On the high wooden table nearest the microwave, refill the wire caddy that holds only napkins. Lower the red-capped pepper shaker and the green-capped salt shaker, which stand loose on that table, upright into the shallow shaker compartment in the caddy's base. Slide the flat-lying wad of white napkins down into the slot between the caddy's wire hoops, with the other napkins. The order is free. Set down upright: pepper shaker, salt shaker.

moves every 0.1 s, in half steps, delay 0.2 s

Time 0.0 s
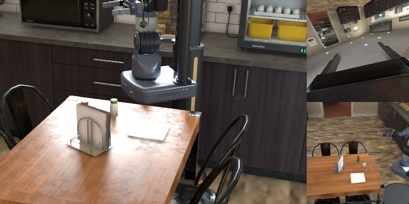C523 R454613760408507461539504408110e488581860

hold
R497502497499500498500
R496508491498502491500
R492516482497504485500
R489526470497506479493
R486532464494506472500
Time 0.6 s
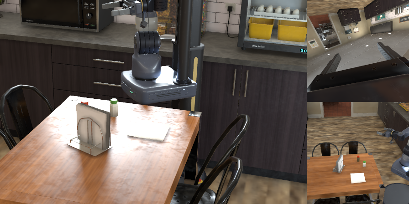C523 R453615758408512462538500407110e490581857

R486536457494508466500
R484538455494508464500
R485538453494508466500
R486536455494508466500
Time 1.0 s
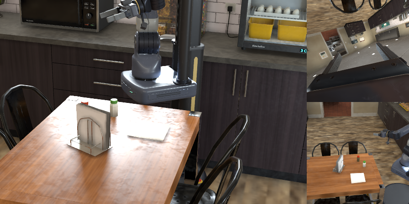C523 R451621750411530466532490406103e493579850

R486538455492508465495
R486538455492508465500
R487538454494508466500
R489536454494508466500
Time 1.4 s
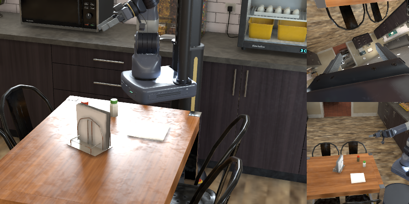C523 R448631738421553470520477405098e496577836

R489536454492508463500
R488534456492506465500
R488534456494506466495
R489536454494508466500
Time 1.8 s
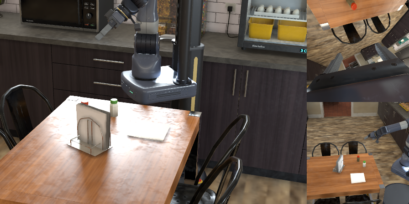C523 R445639727435571472508469405098e495577825

R489536454494508466500
R490534454492508465500
R491532453492508465500
R491532453494508466500
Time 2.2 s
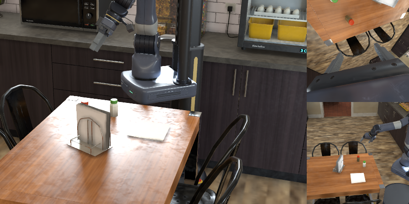C523 R443647717454584472493465407093e491579813

R489532454494508466494
R490532454492508465500
R490532454492508465500
R491532453492508463500
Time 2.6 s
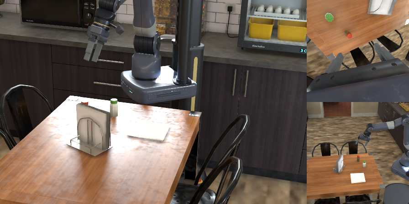C523 R441654706476592470478465409087e484582801

R491530453492508465500
R490528454494508466500
R490528454494508466495
R491528453492510465500
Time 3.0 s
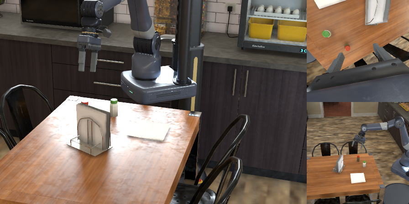C523 R439661695499594467464469412087e475589790

R491528453492508465500
R491528453492508465500
R491526453494508466500
R491524453494508466500
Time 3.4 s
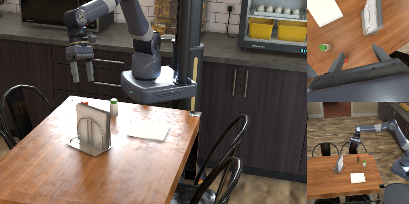C523 R437667684521590462451476416082e466599779

R489526452492510465497
R491526453492510465500
R491524453492508465500
R490522454492508467500
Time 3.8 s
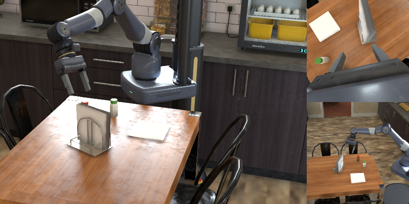C523 R435673673541580456441487421079e456613770

R490520456493508469500
R492514467495506476500
R495512478496504483500
R498504489496502491500
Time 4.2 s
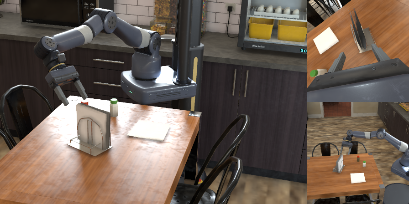C523 R433678664555567451435498424079e448631762

hold
hold
hold
hold
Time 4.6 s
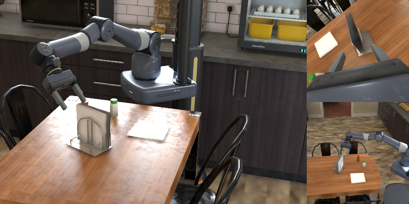C523 R433679662558564450435500424079e447635761

hold
R503496505
hold
hold
R501498502
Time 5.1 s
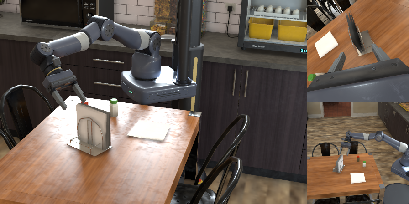C523 R433679662558564450435500424079e447635762

hold
R502498500500500500495
R507506496
R515514487500502498485
R526524478
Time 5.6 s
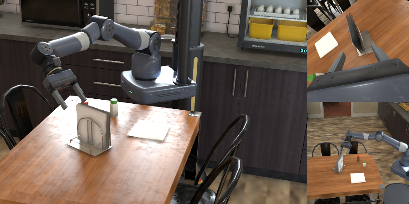C523 R434679662558564450435500424074e447635761

R532530471500502500490
R532532471
R528526476
R523522483
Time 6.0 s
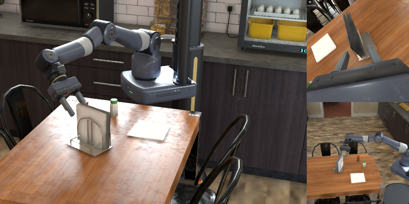C523 R440686656557564449434500425055e450639758

R517514488
R509506496
hold
hold
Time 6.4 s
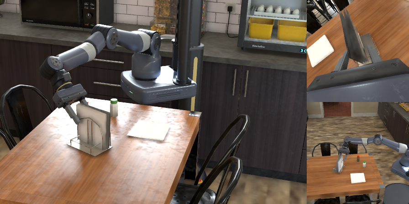C523 R444689653557564449433500425055e451642756

R500498502500500500480
hold
R501498502
hold
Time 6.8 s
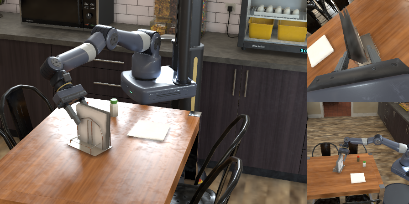C523 R443690653557564449433501425044e451643755

hold
hold
hold
hold
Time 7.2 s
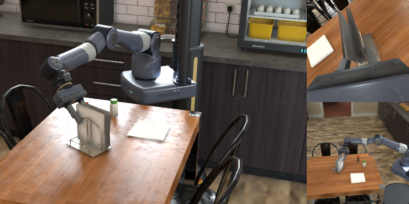C523 R443689652557564449434500425042e451642756

R502498509
R504498517
R507498531
R509498539
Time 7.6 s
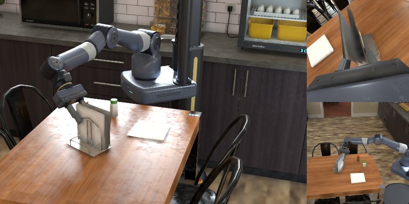C523 R443689653557564449434500425042e452641756

R511498550
R513496559
R515496567
R516496570
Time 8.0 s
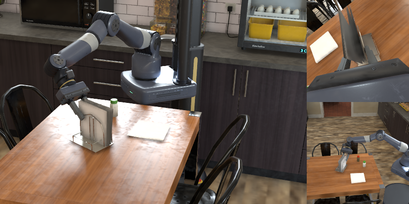C523 R445689663557564449433500426042e453625763

R515496567
R514496563
R510496552
R509496541
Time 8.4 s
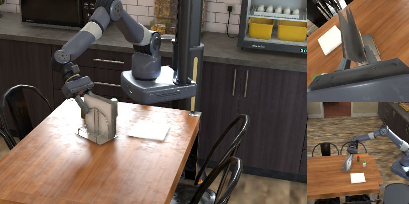C523 R448689677557564449433500426042e455613770

R507496531
R505496522
hold
hold
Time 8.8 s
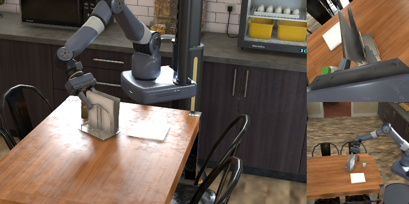C523 R449689684557564449433501425042e456609774

hold
hold
R501498502498500500514
hold
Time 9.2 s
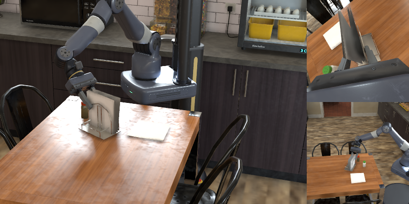C523 R449689684557564449434501425042e456608774

hold
hold
hold
hold
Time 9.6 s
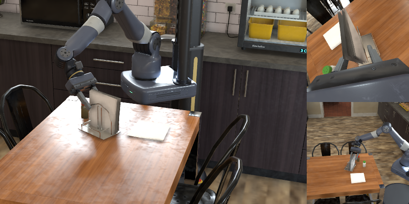C523 R449689684558564449433500425056e456608774

R499496504
R493488511
R484478517500500500497
R471462528
R462444538502502500500
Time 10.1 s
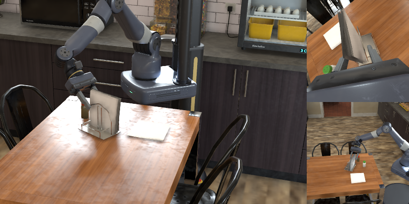C523 R448688685558564449434500425056e456607776

R468426538506508501500
R484416533510516500500
R501422523515524499500
R512436517518528500500
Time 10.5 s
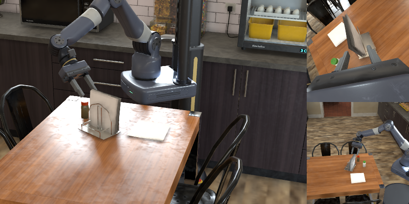C523 R441675692555566449430502428053e457600784

R518466512518530502500
R518488512518530502500
R517498514518530500500
R517500514518530500500
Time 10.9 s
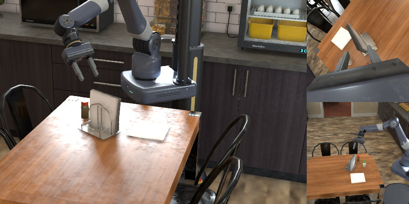C523 R443664695543573447417510446053e466592791

R517502514520530503500
R519502515520530503500
R517500514518530500500
R517500514518530500500
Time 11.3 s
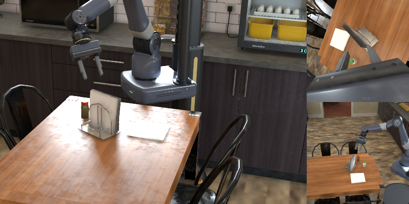C523 R447665698530581450406515468053e472587795

R517500516520530501500
R519502517520532501500
R517500516518530502500
R517500516518530502500
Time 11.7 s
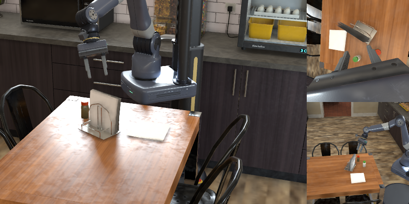C523 R451665701519588456402517492053e478585797

R519500517520530501500
R519502517520530501500
R519506517520532501500
R518512519518532500500
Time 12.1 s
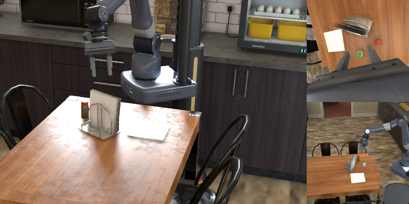C523 R454666704509594466403515517053e481584798

R520524517518530500500
R519536517520530501494
R520554517520532501500
R520564519518530502500
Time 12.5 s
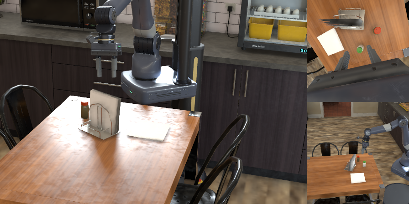C523 R458669707502597477408511538053e483585796

R516566518516526502500
R515562514514522501500
R510550509508514500500
R505536505504506499500
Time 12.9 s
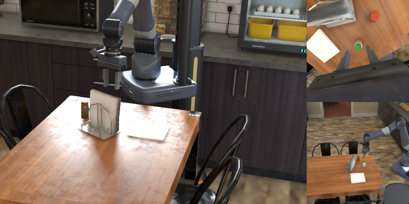C523 R462684711497600492420502561047e484589788

R501518504
hold
R500498502
hold
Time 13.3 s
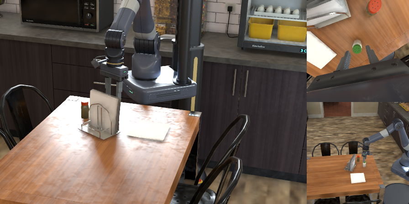C523 R463691711497600496423500564047e483590785

hold
hold
R500510500500500500494
R502522499
R502528499
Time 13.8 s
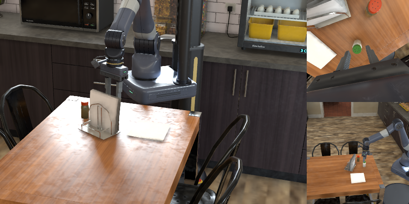C523 R463691711497600496423500564047e483590785

R502524500500500502500
R500512500
R500504500
hold
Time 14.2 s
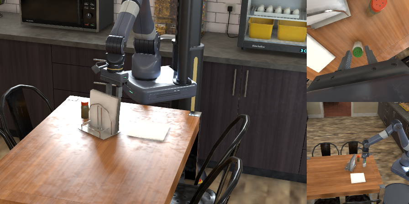C523 R464696711496600496423500564041e483592782

R499498504500500500482
hold
R501498502
hold
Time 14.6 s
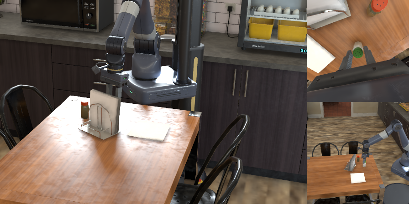C523 R464696711496600496423500564028e483592782

hold
hold
hold
R500500502
R498500501
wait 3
